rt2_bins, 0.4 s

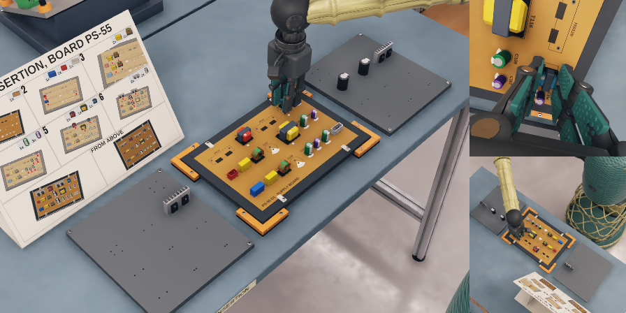R 767 -108 56, 0 -1 -100, 100 9 0, 21. Camera -69 724 1102, 53 -44 -72, -63 -77 0

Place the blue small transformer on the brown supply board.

0 128 128 124 128 128 128 254
